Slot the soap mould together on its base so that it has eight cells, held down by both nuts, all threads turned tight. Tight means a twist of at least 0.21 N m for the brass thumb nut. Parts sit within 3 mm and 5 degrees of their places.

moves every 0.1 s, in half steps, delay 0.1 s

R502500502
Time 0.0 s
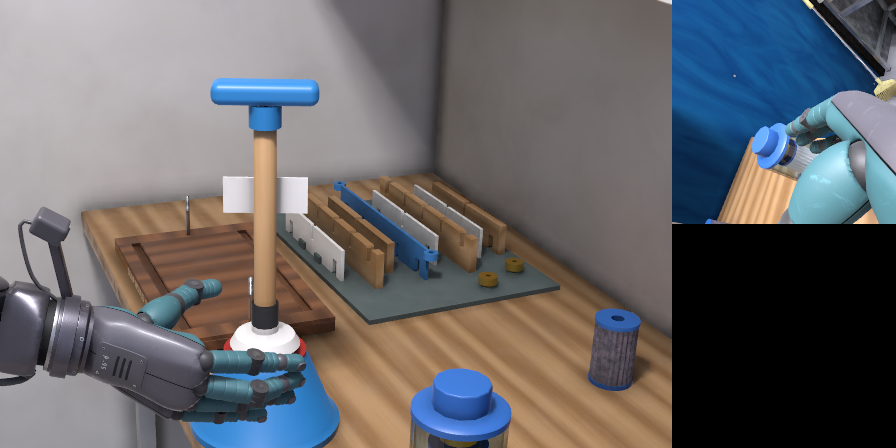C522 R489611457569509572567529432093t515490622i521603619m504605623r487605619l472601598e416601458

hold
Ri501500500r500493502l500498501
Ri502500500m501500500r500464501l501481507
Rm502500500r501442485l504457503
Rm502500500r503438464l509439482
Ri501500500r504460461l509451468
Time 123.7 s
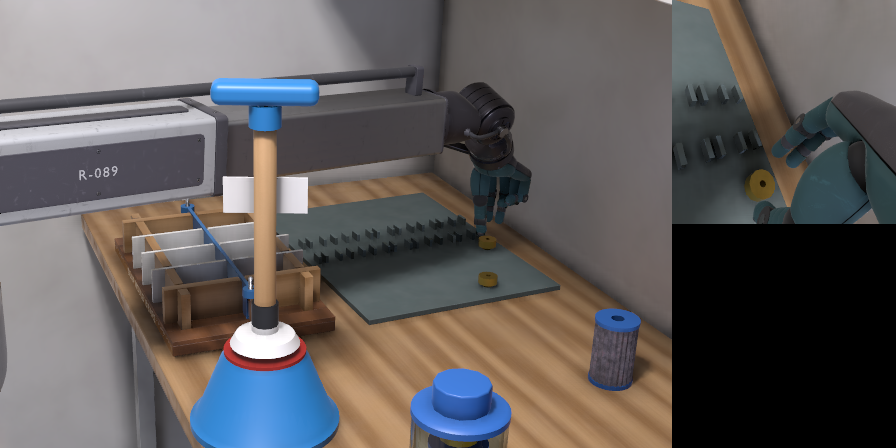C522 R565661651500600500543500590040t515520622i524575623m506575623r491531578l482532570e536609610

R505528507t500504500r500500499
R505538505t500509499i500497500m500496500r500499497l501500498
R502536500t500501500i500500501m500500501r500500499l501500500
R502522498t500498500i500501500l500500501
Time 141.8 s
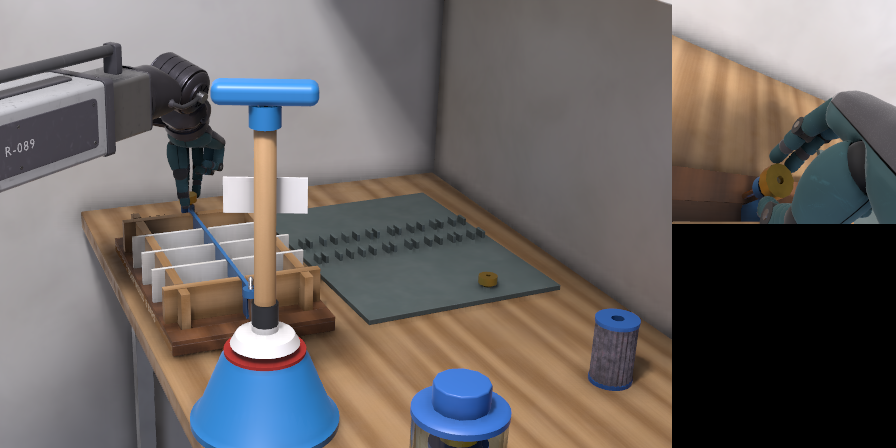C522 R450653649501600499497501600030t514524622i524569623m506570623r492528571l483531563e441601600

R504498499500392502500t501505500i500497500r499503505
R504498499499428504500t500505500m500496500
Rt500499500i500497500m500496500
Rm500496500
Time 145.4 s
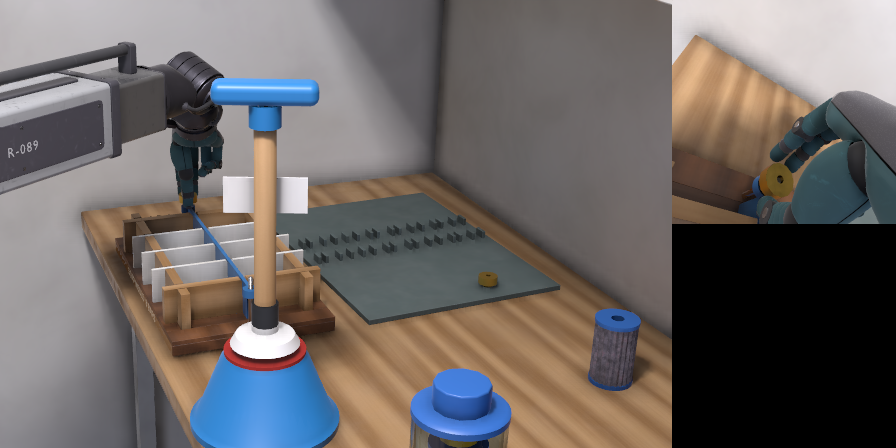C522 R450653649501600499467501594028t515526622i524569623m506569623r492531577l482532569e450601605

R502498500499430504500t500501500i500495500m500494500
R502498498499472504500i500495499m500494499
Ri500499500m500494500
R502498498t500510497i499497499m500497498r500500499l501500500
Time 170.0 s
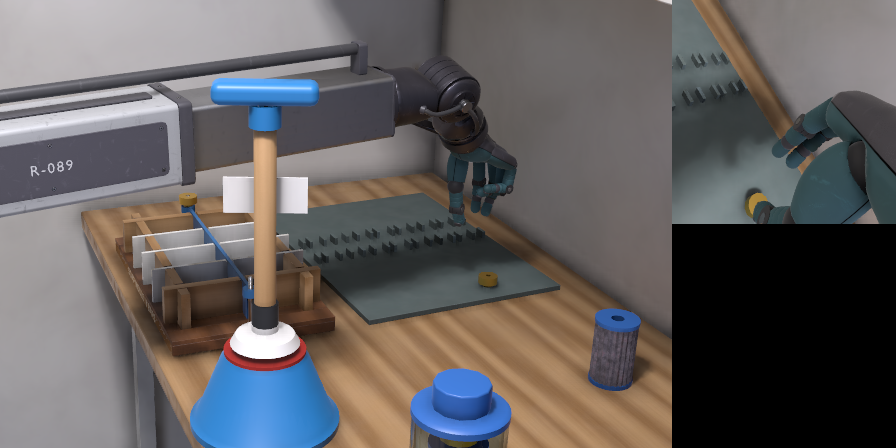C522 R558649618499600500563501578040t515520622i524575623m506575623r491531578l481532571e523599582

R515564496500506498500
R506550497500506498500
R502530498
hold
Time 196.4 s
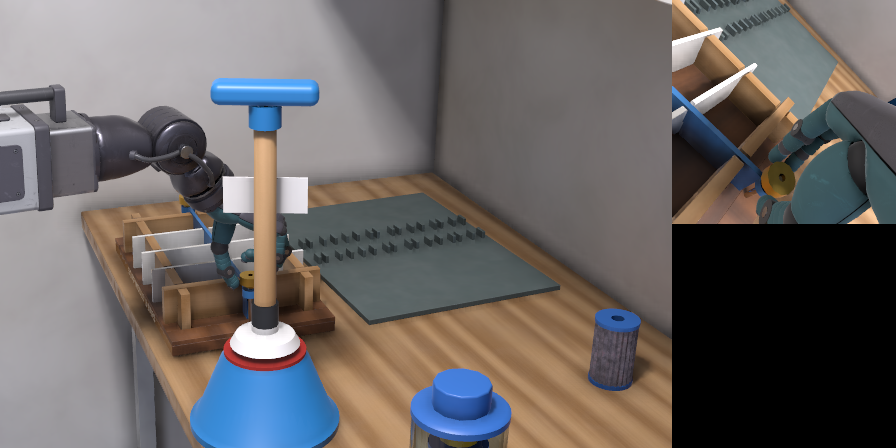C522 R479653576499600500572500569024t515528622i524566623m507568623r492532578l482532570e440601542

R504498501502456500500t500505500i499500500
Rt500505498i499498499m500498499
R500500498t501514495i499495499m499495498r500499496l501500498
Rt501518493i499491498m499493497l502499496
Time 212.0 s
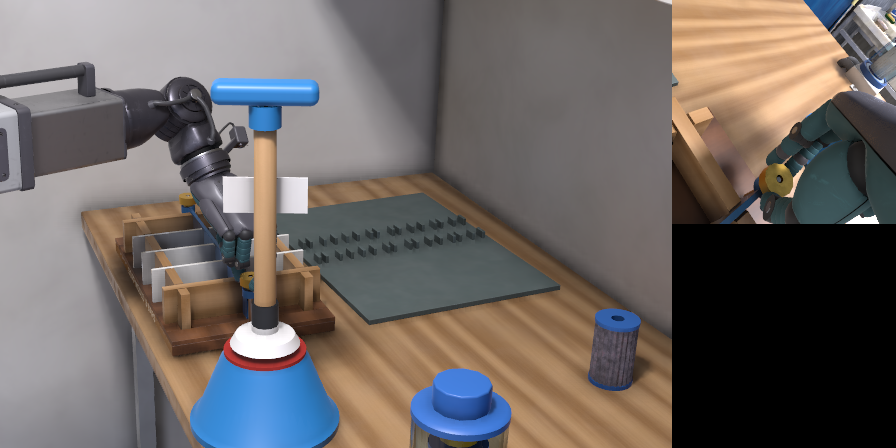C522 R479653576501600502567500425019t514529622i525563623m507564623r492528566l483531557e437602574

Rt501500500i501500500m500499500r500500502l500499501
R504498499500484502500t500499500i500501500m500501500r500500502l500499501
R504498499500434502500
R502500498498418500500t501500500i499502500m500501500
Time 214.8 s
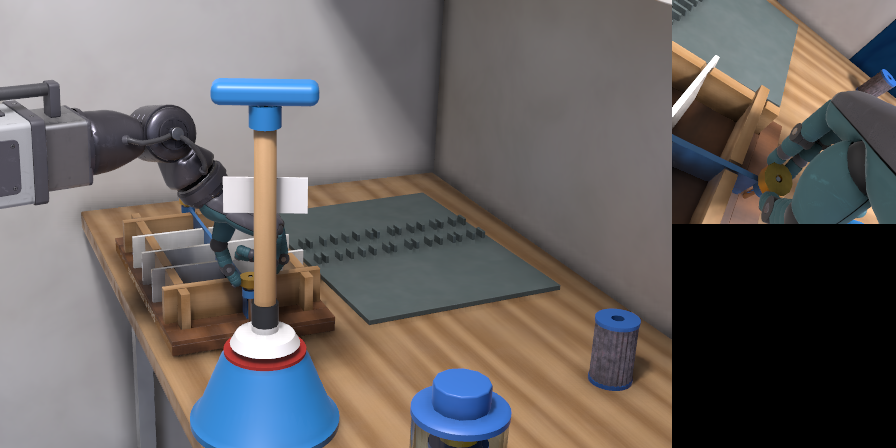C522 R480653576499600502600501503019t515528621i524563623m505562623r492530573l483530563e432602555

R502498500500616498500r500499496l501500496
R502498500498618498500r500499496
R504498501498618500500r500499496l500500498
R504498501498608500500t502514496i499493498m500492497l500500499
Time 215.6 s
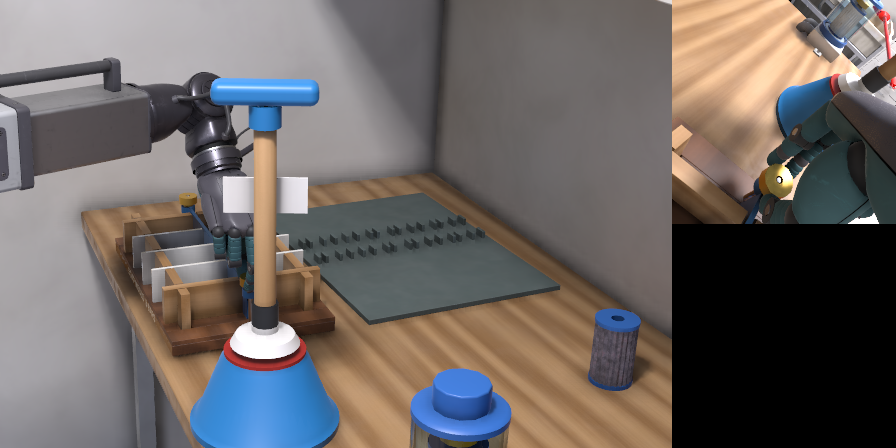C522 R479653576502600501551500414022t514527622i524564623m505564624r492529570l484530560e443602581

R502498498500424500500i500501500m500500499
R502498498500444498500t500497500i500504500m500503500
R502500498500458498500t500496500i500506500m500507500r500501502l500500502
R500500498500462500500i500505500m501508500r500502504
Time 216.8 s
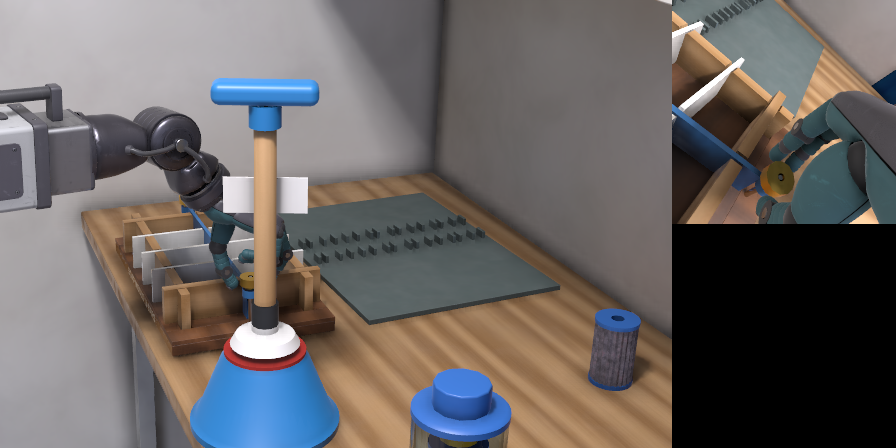C522 R479653576499600500586501551029t515525622i524569624m506570623r492532578l482532569e435602547

R504498501504430501500t500505500m500495500
R502498500504472501500t500504500i499498500m500494500
Rt500501500i499499500m500499500
Rt501508497i499495499m500496498r500499498l500500499
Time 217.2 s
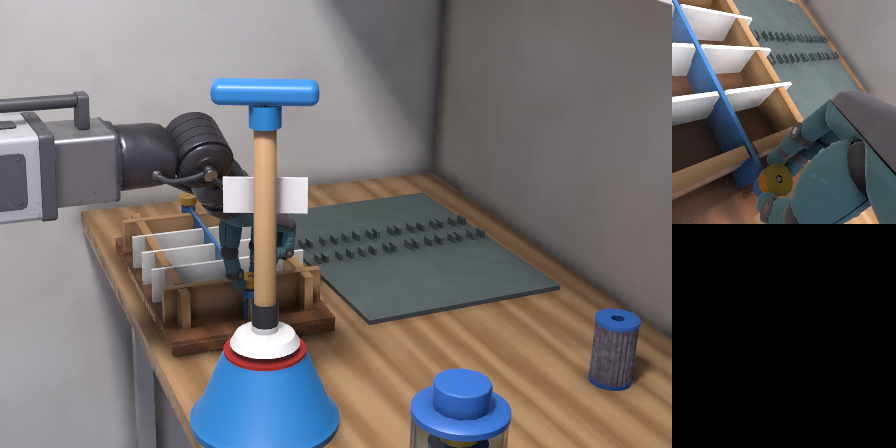C522 R480653576500600501558499582022t515528623i524565623m506565624r492532578l482532570e444602539

R500500498500508502500t501515495i499491498m500493496r500499496l501499496
R500502498500546502500
R500500498500588502500i499491498m500492497r500499496l502499496
R500500498500610500500t502516495i498491498m500491497r500499496l501499496
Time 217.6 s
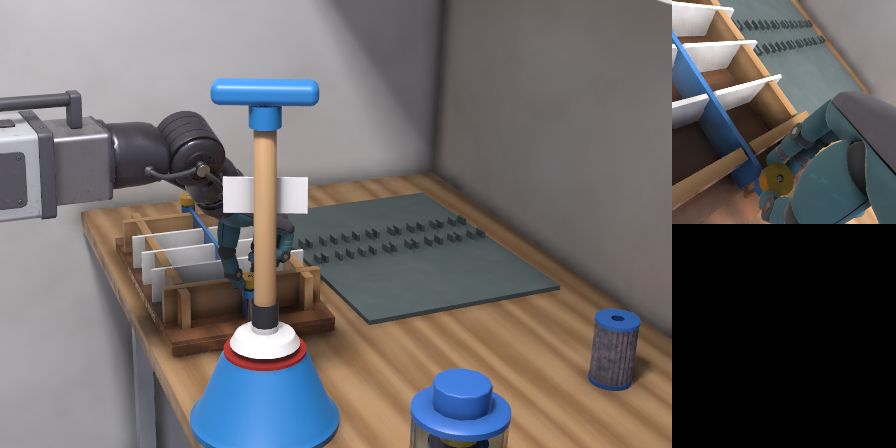C522 R479653576498600501580501560019t514530622i525564623m506565623r492531575l483531566e438602543

R502498498500616498500t503517494i498489497m500489496r500499496
R502498498500616498500t503519493i497488497m499488496r500499496l501499496
R504498499498618498500r500499496l501500496
R502498498498618498500r500499496
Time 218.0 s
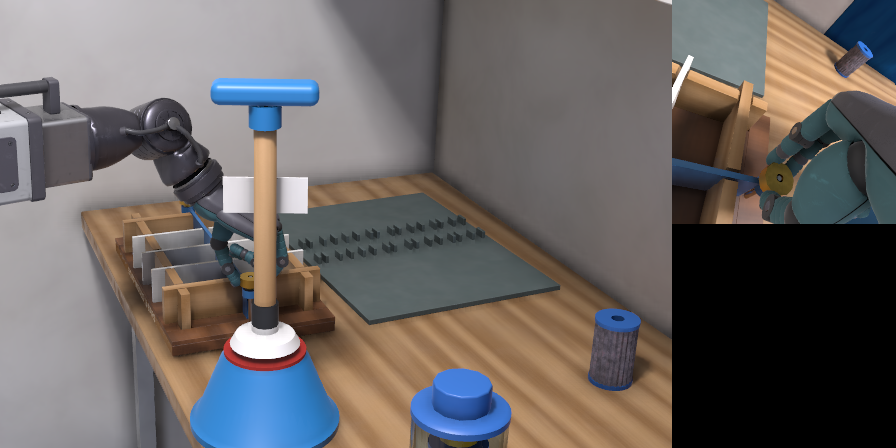C522 R479653576499600503600501493019t515530622i524563623m506564623r492530571l484530562e432602555

R502498498498616498500m500491496r500499496l500500497
R502498498498616500500r500499496l500500498
R502498498500610502500t502515495i499492498m500493497r500500497
R504496499498570502500t501505498i500497499m500498499r500500501l500500501
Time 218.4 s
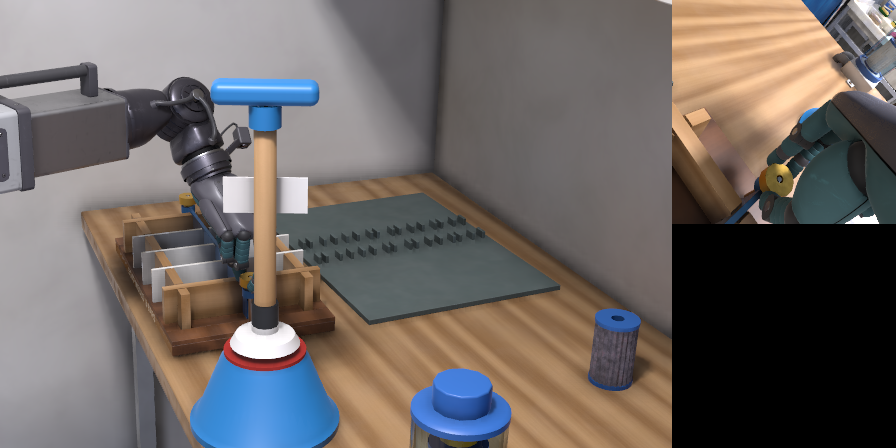C522 R479653576502600502563500422019t514529622i524563623m505563623r492528567l483530558e438602575

R504498499498518500500t501500500i500501500m499500500
R502498498498458500500t501500500m500501500
R502498498500416502500t501500500i500502500
R500500498500394502500t501500500i500502500m501501500
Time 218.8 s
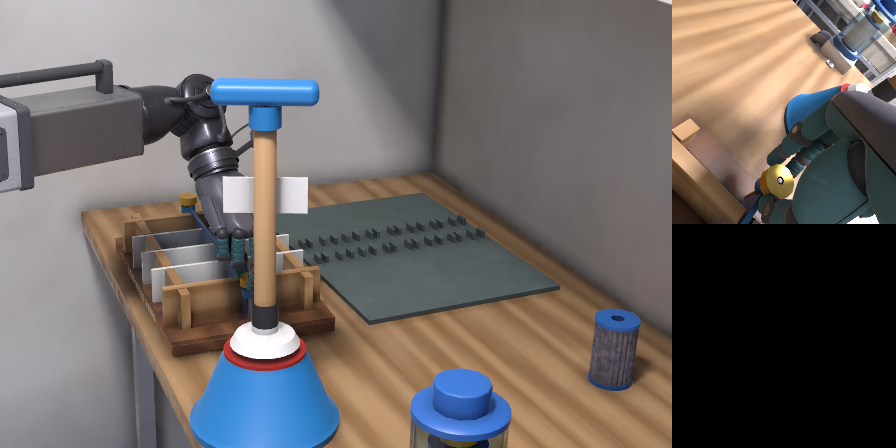C522 R480653576502600501563500422022t515527622i524564623m505565623r492529568l483530559e441602579

R500500498500386500500t500498500i500504500m500503500
R500500498500384500500t499496499i500506500m500506500r500501503l500500502
R502500498500384500500t500497499m500505500l500501505
R502500498502384500500t500499500m501503500l500500505
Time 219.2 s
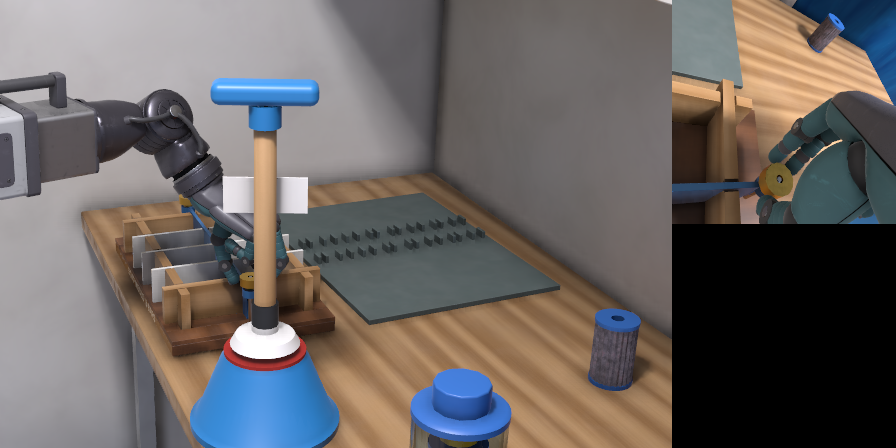C522 R479653576499600501600501492030t515524622i524569623m505569623r492529570l483530560e432602561

R500500498502384500500t500503500i499499500m501497500r499502508l499502510
R502500498502384500500t500505500i499496500m501495500
R504500499502390500500t500505500m500495500
R504498499504428501500t500504500i500496500m500495500
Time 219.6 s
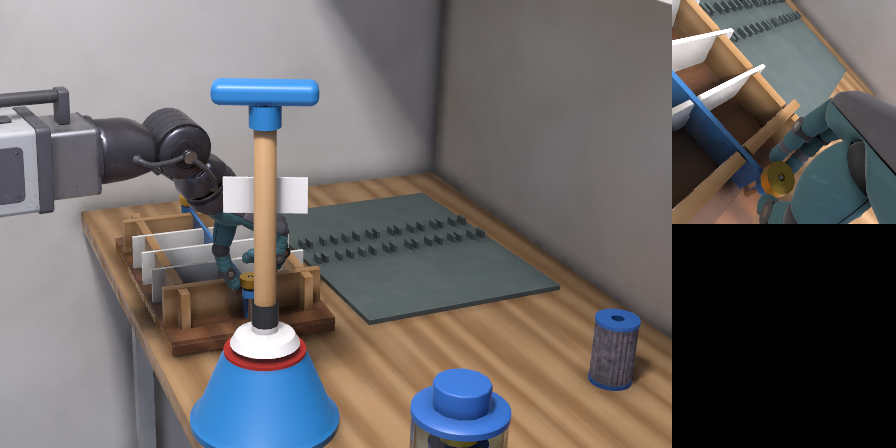C522 R479653576499600500575501567026t515527622i523568623m506567623r491531578l482532569e438602544

R502498498504470501500t500504500i500496500m500494500
Rt500499500i500496500m500499500
R502500500t500503499i500499500m500497499r500500499
R502500500500508500500t501511497i499496499m500494497r500499497l501500498
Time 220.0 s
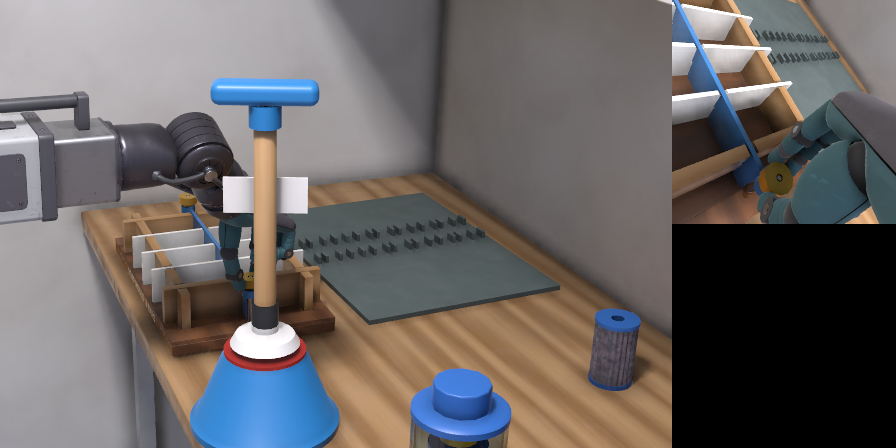C522 R480653576499600501558500581023t515527622i524565623m506565624r491531579l482532570e444602539

R500502498500546500500t502519494i499493498m500490496r500499496l501499496
R500500498500588500500t502521493i499491498m500490496r500499496
R500500500500610500500i499491498m499489496r500499496l501499496
R502500500500616498500i499490497r500499496l501500496
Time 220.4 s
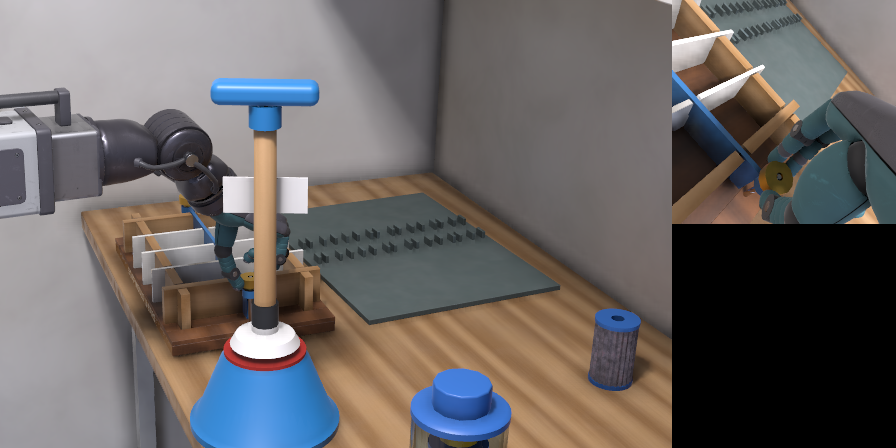C522 R479653575499600501585501552020t515530622i524565623m507564623r491530575l483531566e438602543

R502498500500618498500r500499496
R504498501500618498500t503519493r500499496l501500496
R504498501500616498500i498491498r500499496l501500496
R504498501500616498500
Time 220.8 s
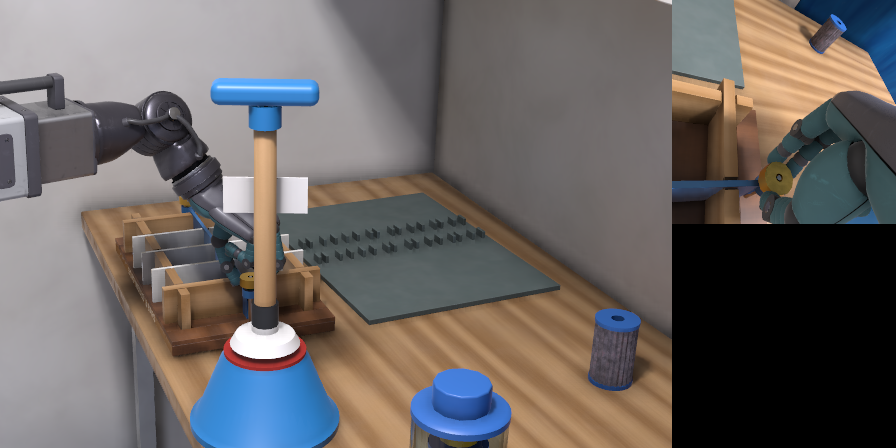C522 R479653576500600502593501463019t514529622i524564622m506563623r492529570l484531561e433602565

R504498499498616500500r500499496l500500497
R504498499498610500500t503515495i499493499m500492497l500500498
R504498501498570500500t501505498i500498499m500498499r500501500l500500501
R506498501498518502500t500501500i500501500m500501500r500501502
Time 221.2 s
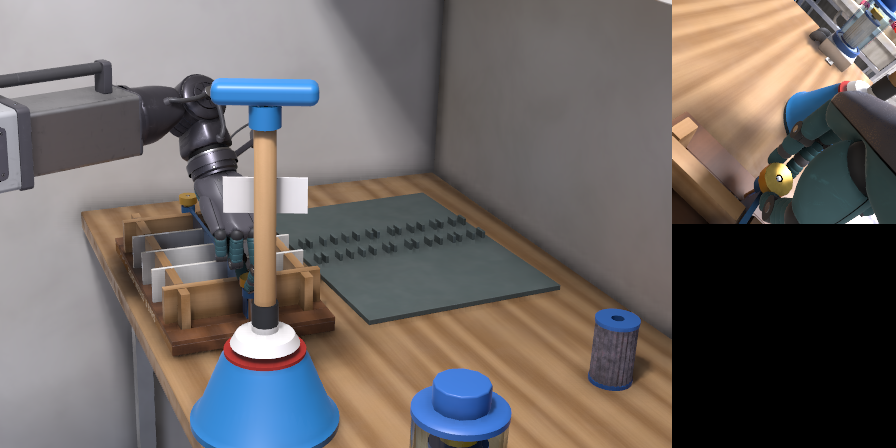C522 R479653576502600501550500413020t514529622i523564623m506563623r492528567l483531558e441602579

R504498499500460502500t501500500
R504498499500416502500t501500500i500501500m500501500r500500501
R502500498500392500500t501500500i500502500
R502500498500386500500t500498500i500503500m500503500
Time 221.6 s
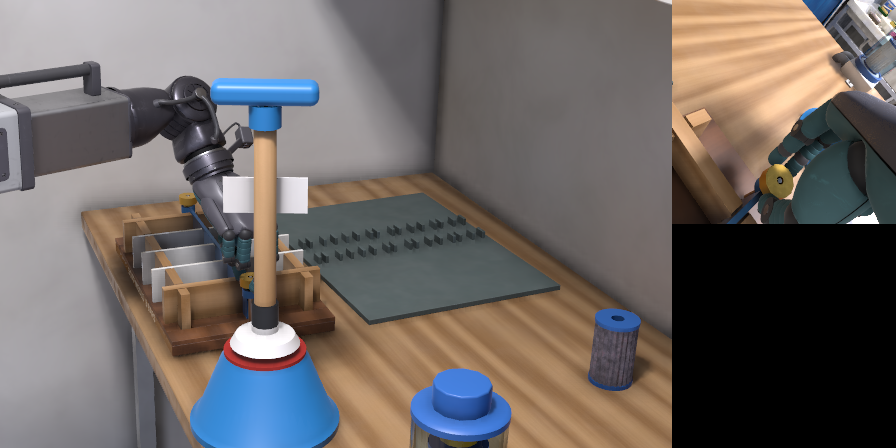C522 R480653576500600501577500436023t515527622i523565623m506565623r492529570l483531560e438602575

R500500498500384500500t499496499i500503500m500504499
R500500498500384500500m500503500
R500500498502384500500m500502500r500500501l500500502
R502500498502386500500t501503500m501498500r499502508l499501511
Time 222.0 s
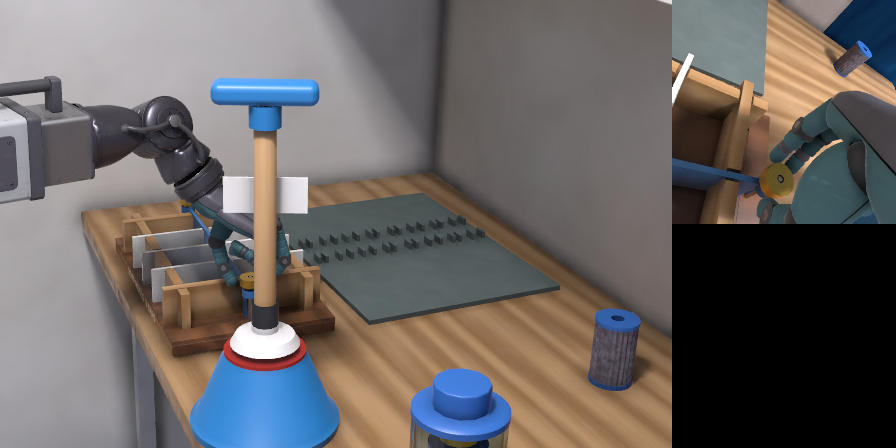C522 R479653576499600500599501513030t514523621i523568623m506569623r492529570l483531560e432602556

R504500499502386500500t501505501i500497501m501494500
R504500499504392501500
R504498501504428499500t500504500i500496500m500494500
R502498500t500505500i500494499m500500499
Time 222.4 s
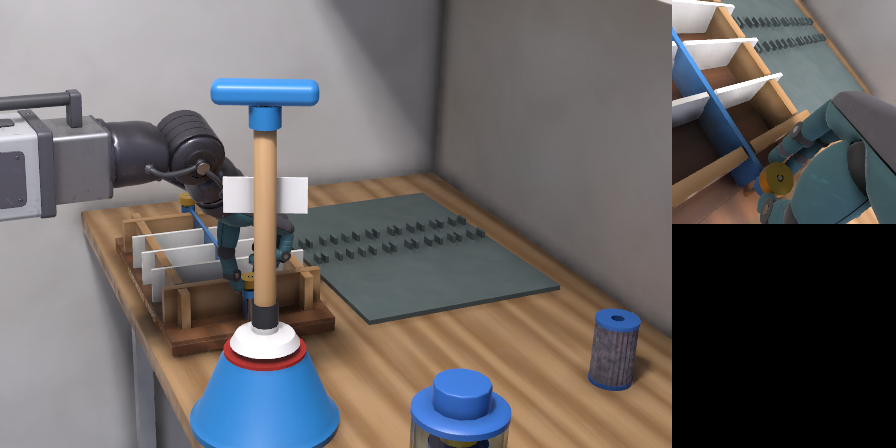C522 R480653576499600500563500578023t515527622i524567623m506564623r491531578l482532569e442602541

Rt500504499i500495499m500497499
R500500500502500502500t501512496i499493499m500493497r500499497l500500499
Rt502515495i499492499m499490497r501499496l501499496
hold
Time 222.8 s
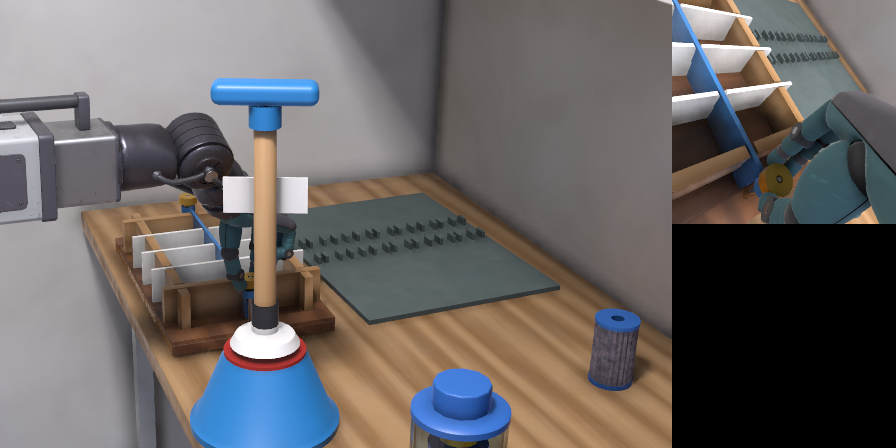C522 R480653576499600501558500581021t515528622i524564623m506564623r491531578l482532569e444602539

R500500498500508500500r500499496l502499496
R500500498500546500500t502515495m500492497r500499496l501500496
R500500498500588502500r500499496l501500496
R500500498500610500500t503516494i498492498m500491496r500499496l501499496
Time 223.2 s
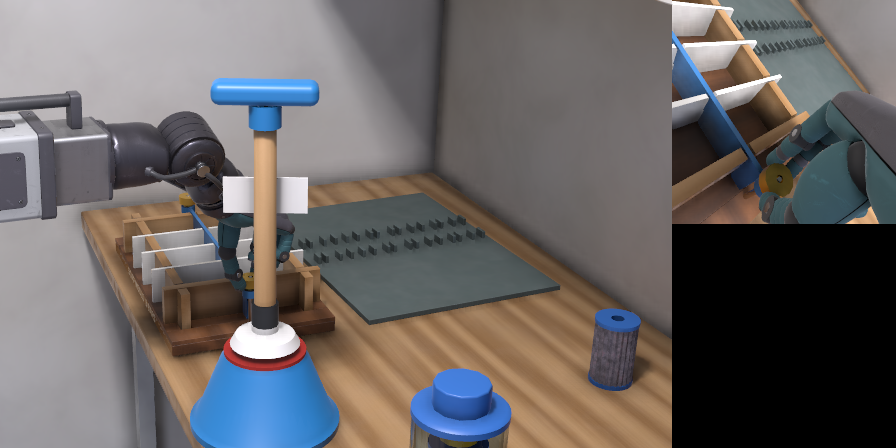C522 R480653576498600501580501560019t514529622i524563623m506563623r492530573l484531563e438602543

R502498500500616498500t503518494i498491498m500489496r500499496l501500496
R502498500500616498500t503519493i498489497m500489495r500499496
R502498500500616498500r500499496
R502498500498616498500r500499496l500500498
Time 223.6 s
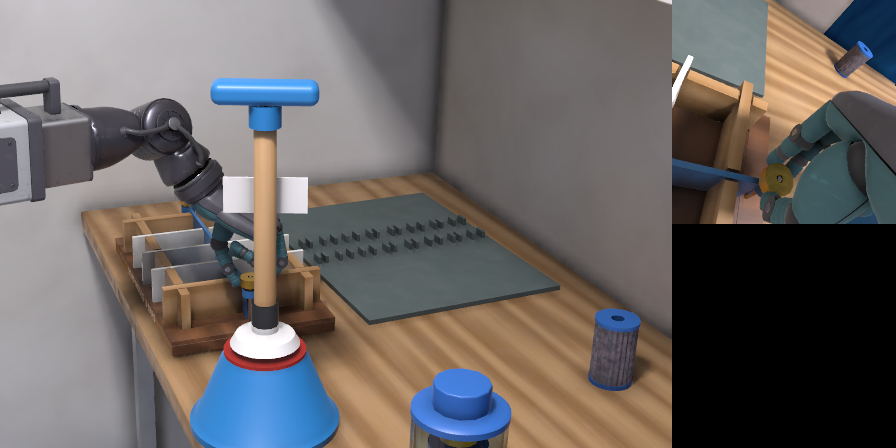C522 R480653576500600502599501483019t514529622i524563623m506563623r492528569l484531559e432602560

R502498500498618500500t504520493r500500496
R504496501498618500500
R504496501500610500500t503515495i498493498m500492497
R504496501498568500500t501505498i499498499m500497499r500500501
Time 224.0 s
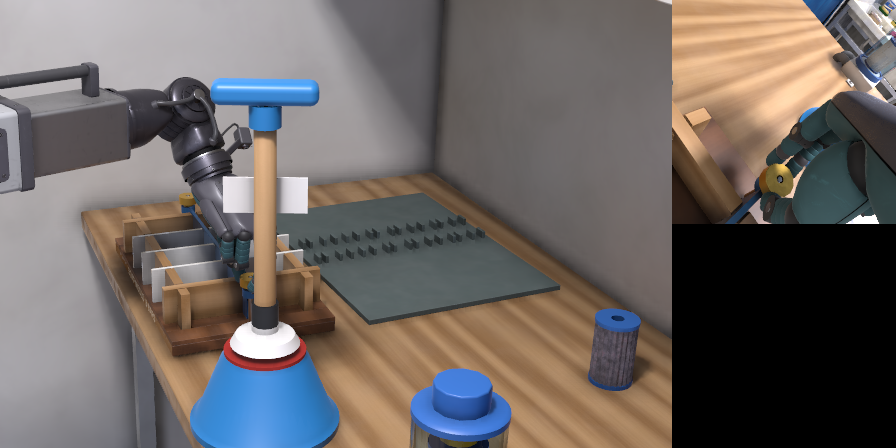C522 R479653576501600501563500422019t513529622i525562623m506563623r492528566l484531557e438602575

R504496499498518500500t501500500i500501500m500501500
R502498498500460500500t501499500
R502498498500420502500i500501500
R502498498498424500500t501499500i500501500m500500499
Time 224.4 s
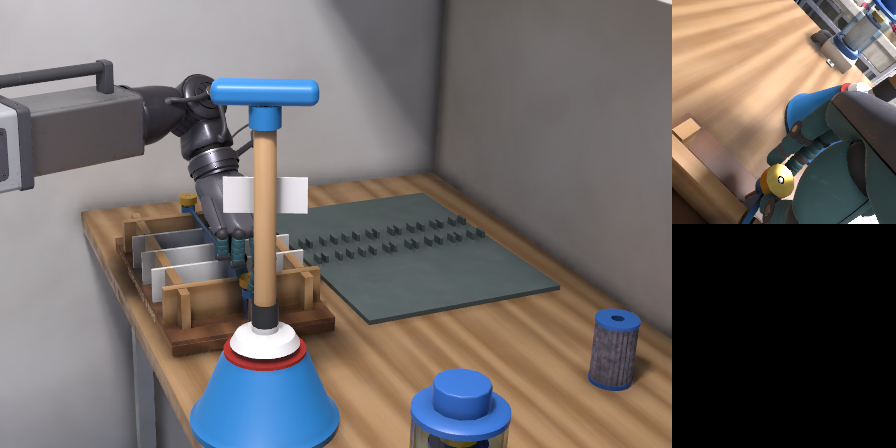C522 R480653576501600501563500422022t513527622i524564623m506566623r492528567l484531557e441602579

R502498498500444500500t500498500i500503500m500502500
R502500498500458500500t500496500i500505501m500506500r500500503l500500505
R502500498500462500500i500505500l499500505
R502500498500462500500t501498500r499503506l499501509
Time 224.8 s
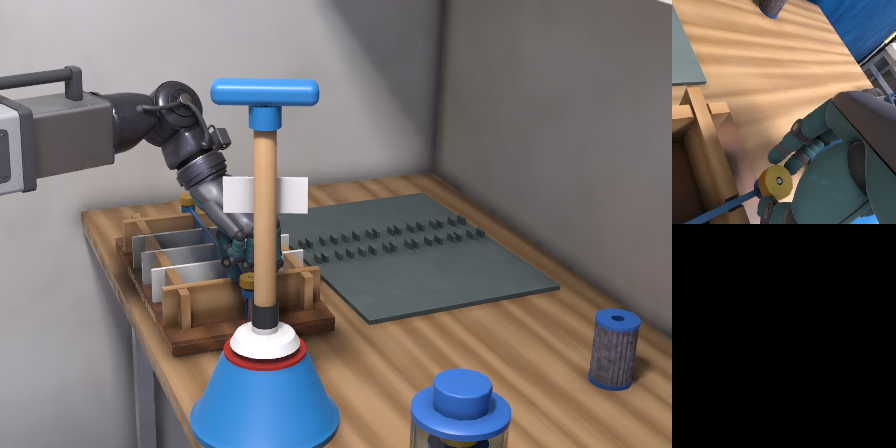C522 R480653576501600501588500453029t514524622i525568623m506569623r492528569l484530559e435602569

R502500498502456500500t501501500i499502500r499502506l499501506
R500502498502432500500
R500502498502404500500r500501503l500500502
R500500498500388500500r500501503l500501502
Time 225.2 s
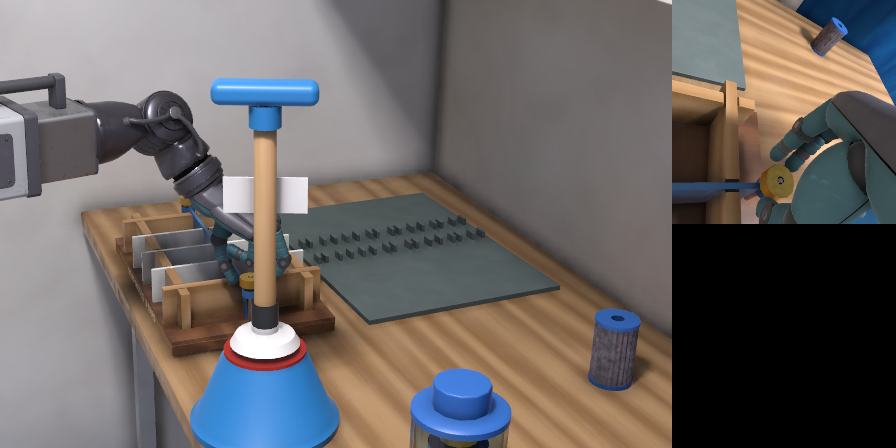C522 R480653576500600501600500493032t515524622i524571623m506571623r491530576l482531566e432602560

R502500498500386500500t500502500i500496500m501498500l500501505
R502500498502386500500t500505500i500492500m501495500
R502500498502392500500t500505500i500492499m500495500
R504498499502428500500t500505500i500492499m500494500
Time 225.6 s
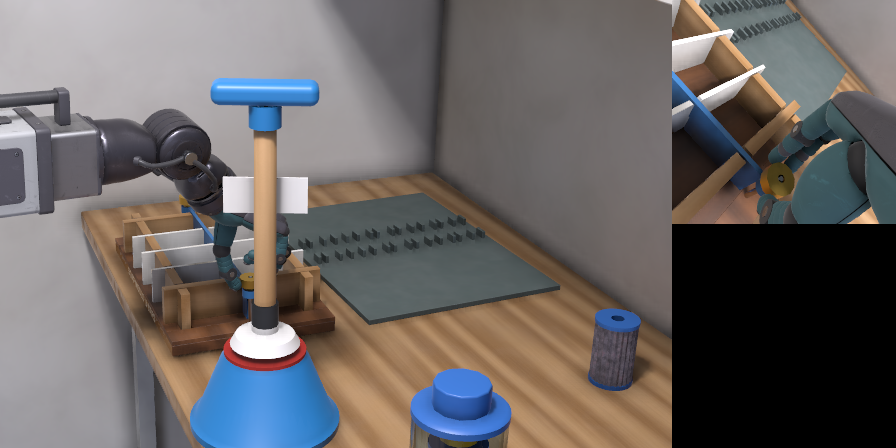C522 R479653576499600500574500567025t515527622i524566623m507568623r491531579l482532570e438602544

Rt500499500i500499500m500494500
Rm500494500
R500500498502500502500t500503499i500499500m500499500
Rt500511497i499494499m500496498r500500497l500500499
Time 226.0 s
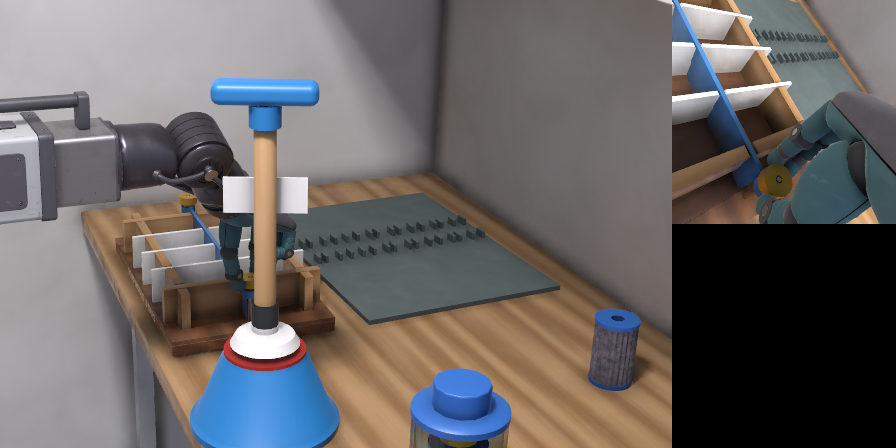C522 R480653576500600501558500581023t515526622i524564623m507563624r491531579l482532570e444602540

Rt501517495i499491498m499493496r500499496l501499497
R502500500500504500500t501517495m499492496l501499496
R502500500500524500500t502517495i498491498m499491497r500499496l502499496
R502500498500544500500t502518494i498491498m500492497r500499496l502499496
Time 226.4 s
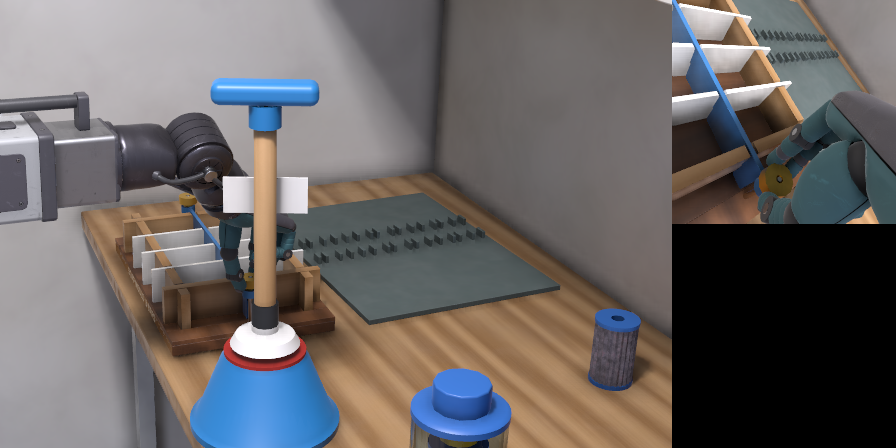C522 R480653576499600501563500577020t515528622i524563623m506563623r491530575l483531566e443602540

R502500498500554500500t502519494r500499496l501500496
R502500498500558500500i499490498m500491496r500499496l501499496
R502500498500558500500t503520493m500490496r500499496l500500497
R502500498500558500500t503522492i498489497m499489495r500499496l500500497
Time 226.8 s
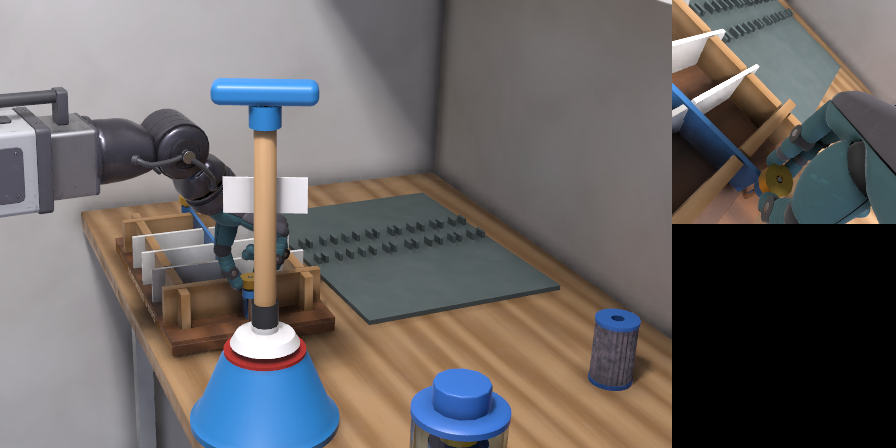C522 R480653576499600501588500547020t515528622i524562623m506563623r491529571l484530561e436602546

R502498498500558500500t503524491r500499496
R502498498500558498500m499488495r500499496l500500498
R502498498500558498500t503517495i498492498m500492497r500500496l500501498
R502498498500558500500r500500496
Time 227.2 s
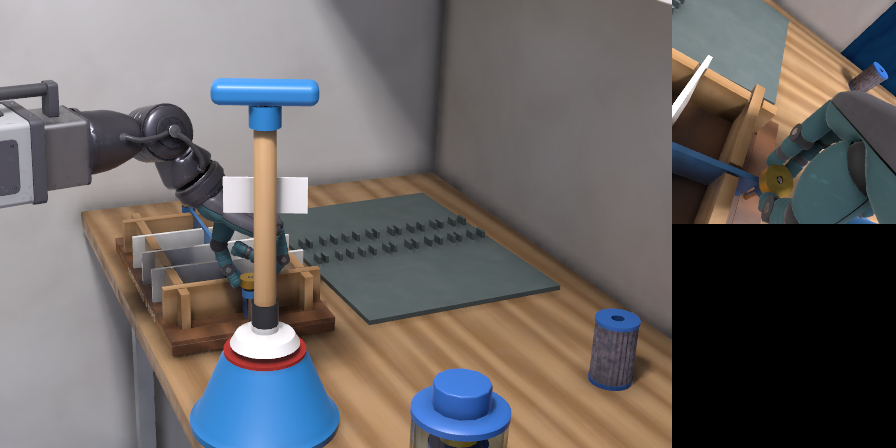C522 R480653576500600501599500512019t514528622i524562623m506563623r492528568l483530558e432602552

R502498498500558500500
R502498498500556500500r500500497
R502498498500556500500
R502498498500558500500
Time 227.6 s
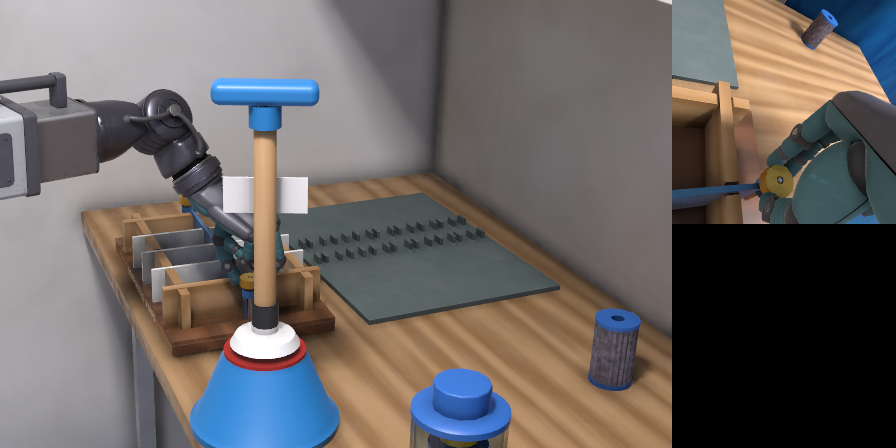C522 R480653576501600501595500467020t514528622i524562623m506564623r492528565l483531556e432602564

R502498498500558500500
R502498498500558500500t505519493i499492498m499489495
R500498498500558500500t506521492i499491498m499488495
R500498498500556500500t507523491i498490497m499487494
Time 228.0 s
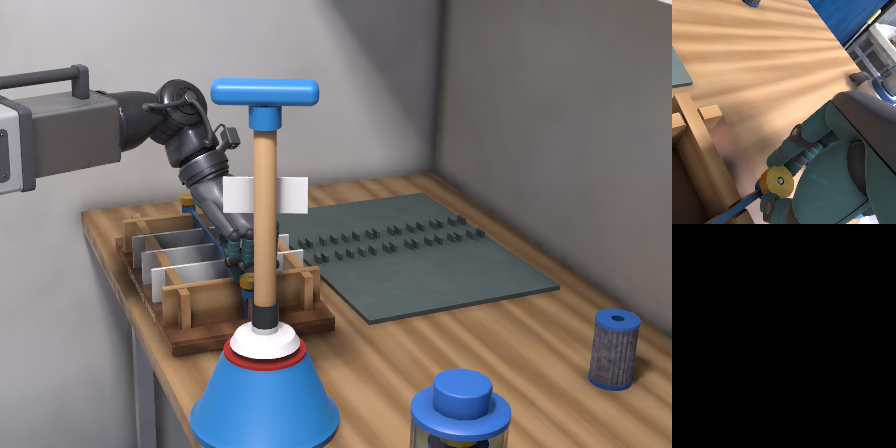C522 R480653576502600501573499432019t513529622i524561623m506564623r492528565l483531556e437602574

R500498498500542500500m499486494
R500498498500528502500
R500500498500490500500
hold
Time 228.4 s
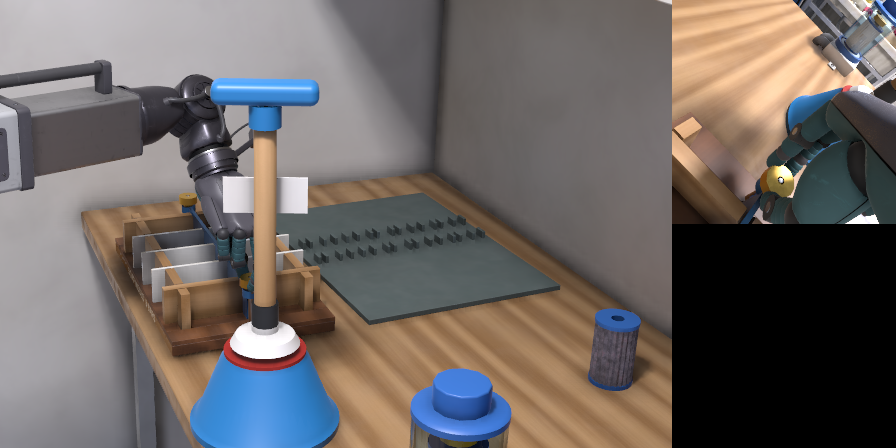C522 R480653576502600501558500418018t514529622i524561622m506564623r492528565l483531556e441602579

R500498498
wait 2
Rt503512496i499494499m500492497
Rt500501500i500499500m500499500r500500499l501500500
Rt500499500i500501500m500501500r500500499l500500499
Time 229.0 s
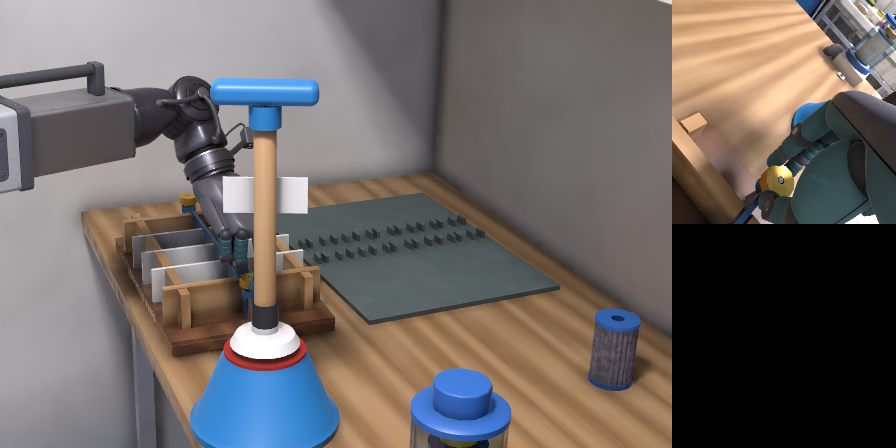C522 R480653576502600501565499424019t515529622i523562623m506564623r492528565l483531556e439602577

Rr499500500l499500500
Rt501500500i500501500m500501500r499500500l500500501
Rt501499500i500502500r500500501l500500501
Rt500496500i500506500m500504500r501500500
Rt500495499i500509499m500506499r500501504l500500506
Rt500497499i500506499r500501506l500499507
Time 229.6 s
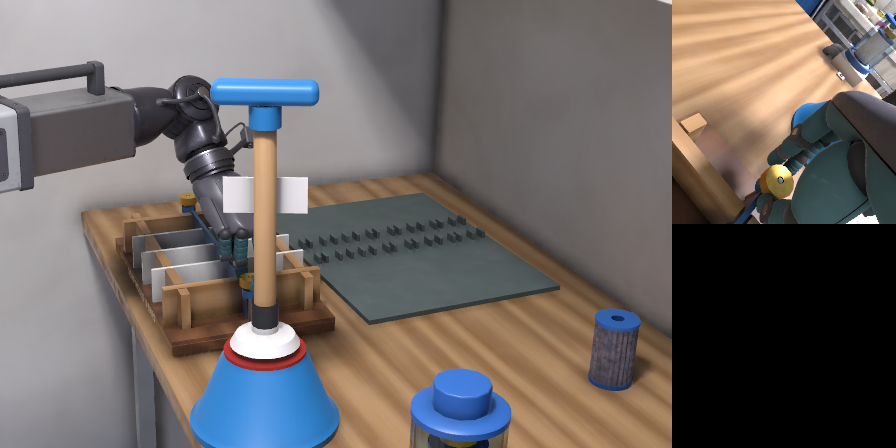C522 R480653576502600501565499424027t515525622i524567623m506568624r492528566l483531556e439602577

Rt500499500i500503500l500500506
Rl500501508
Rr500501503l500501505
Rr500501503l500501504
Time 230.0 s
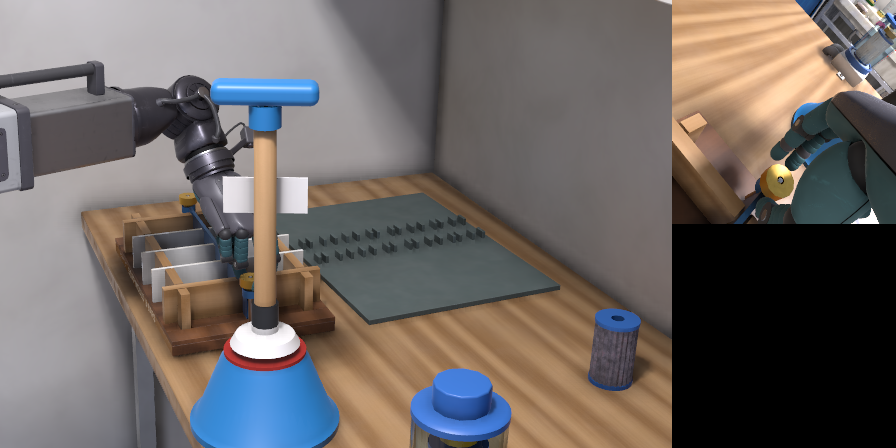C522 R480653576502600501565499424034t515523622i524571623m506572623r492529572l482531565e439602577

R502500498500498500500m500499500r500501503l500501502
R502500498500476500500r500501503l500501502
R502500498500434502500r500501503l500501502
R500500498500400502500l500501502
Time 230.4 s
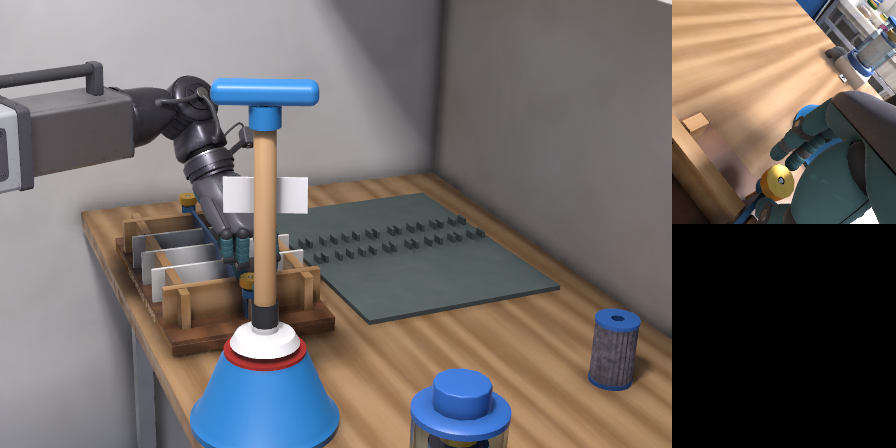C522 R480653576502600501573499432033t515523622i524571623m506571623r492531576l482532568e436602573

R500500498500386500500l500500503
R500500498502382500500
R500500498502380500500l500500501
R502500498502382500500
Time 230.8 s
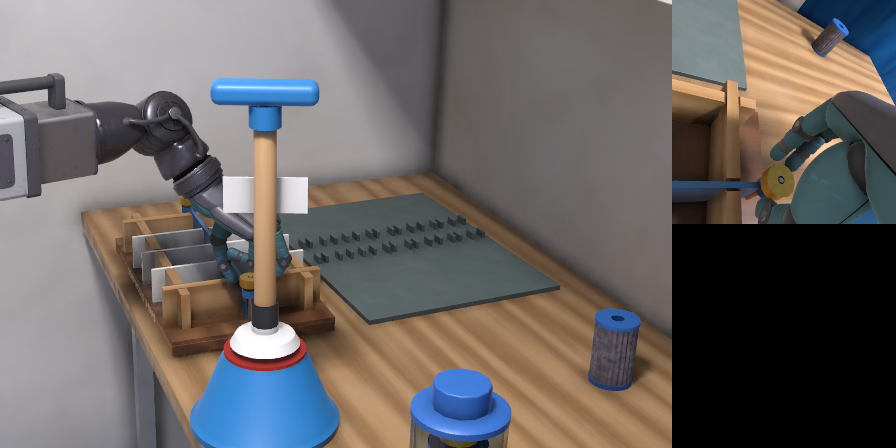C522 R479653576499600501600501506033t515523622i524571623m506571623r492531578l482532571e433602552

R502500498502386498500
R504498499502406498500
R504498499504446499500
R502498498504480501500
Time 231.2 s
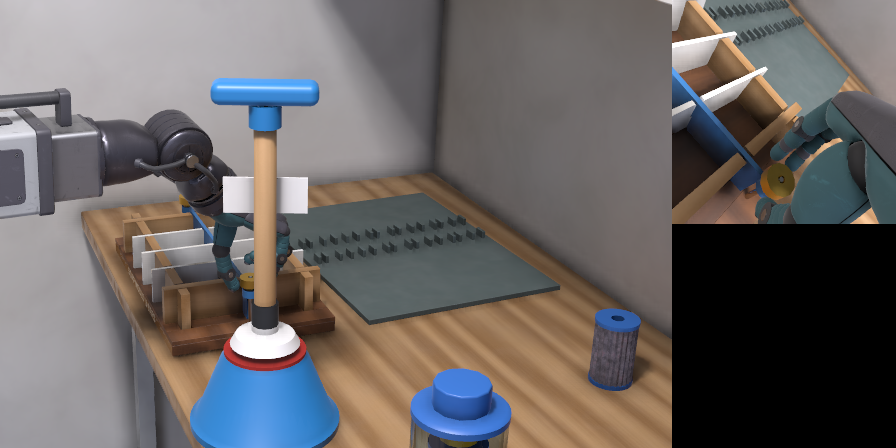C522 R480653576499600501575500566033t515523622i524571623m506571623r492531578l482532570e439602542

R500500498
hold
Rt500501500i500499500
R502502498
R503502496t500503500i500497500m500498500
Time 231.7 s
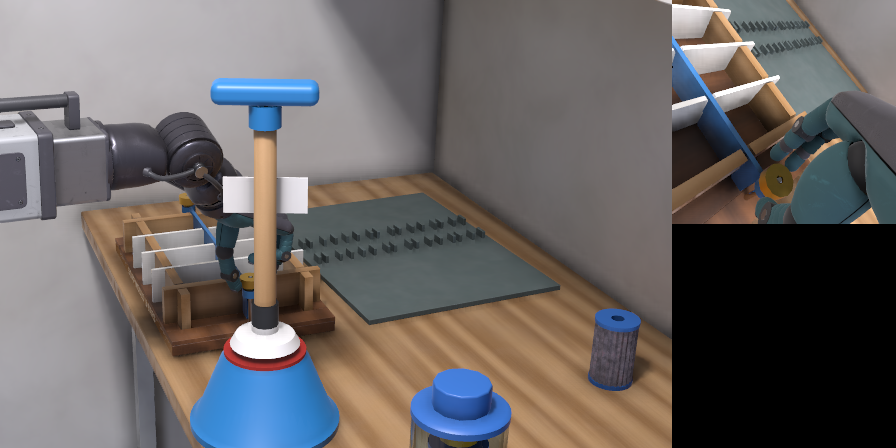C522 R480653576499600502569499573033t515524622i524571623m506571623r492531578l482532570e441602540

R503502496498502500500t500505500i500494500m500496500
R502500498t500505500m500496500
R500500500500500500500t500505500i500494500m500496500
Rt500499500i500494499m500496500
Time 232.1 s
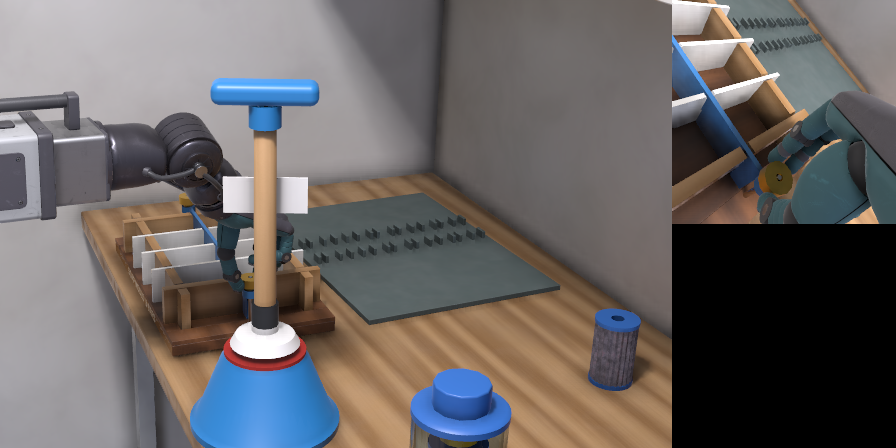C522 R480653575499600501569499572024t515527622i524566623m506567623r492531578l482532570e441602540

Rt500499500i500499500m500496500
Rm500498500
R502500498t501511497i499495499m500497498r500500498
Rt502520494i498489498m500492497r500499496l501499496
Rl502499496
Rt502520493i498489498m500491497r500499496
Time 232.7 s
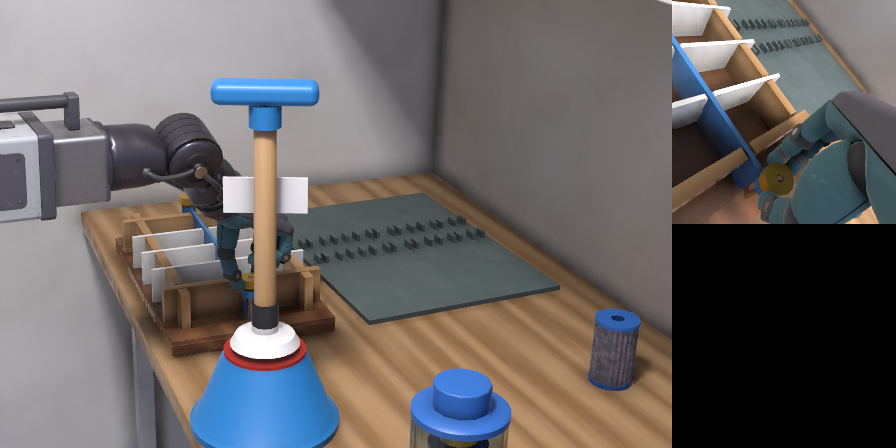C522 R480653576499600502569499572020t515529622i524563623m506564622r492531575l482532567e441602540

Rr500499496l502500496
R502500498500518500500r500499496l501499496
R502500498500558502500t501520493r500499496
R502500498500594500500r500499496l501499496
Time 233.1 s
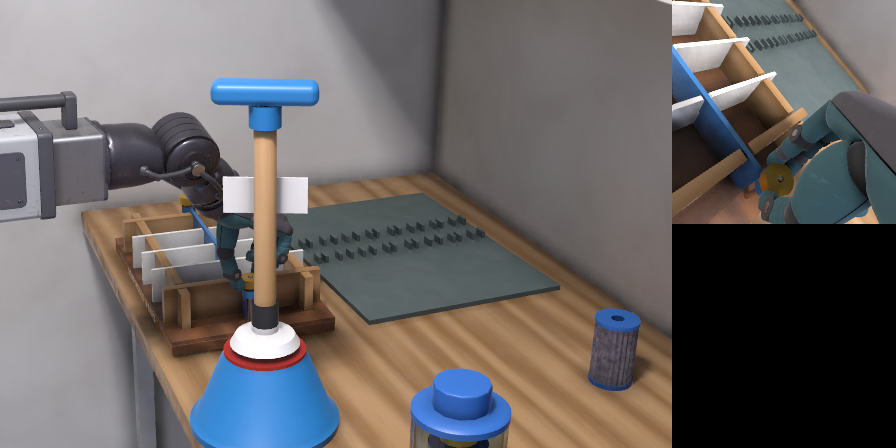C522 R480653576499600502576500565019t514529622i524563623m507564623r492530572l483531563e440602541

R503500496500612498500t505522492i498489497m499489495r500499496l501500496
R503498496500604498500t509524490i498489497m499487494r500499496
R505496495500564498500t512526489i497487496m499485493r500499496l500500498
Rt513526489i496485496r500500496l500500498
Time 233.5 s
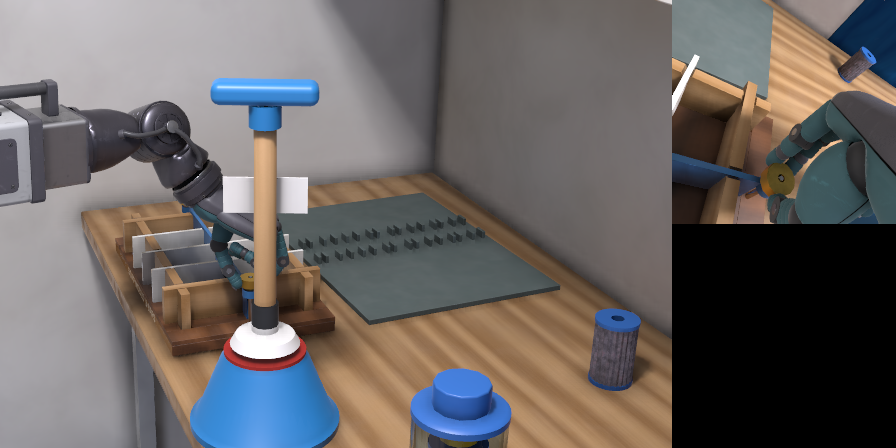C522 R479653576500600502600500501017t508531621i525562623m507564622r492529568l484530559e432602554

Rt514526488m499488495
Rr499500497l500501499
Rt515527488r499500497
hold
R502496500
Rt516528487m499489495
hold
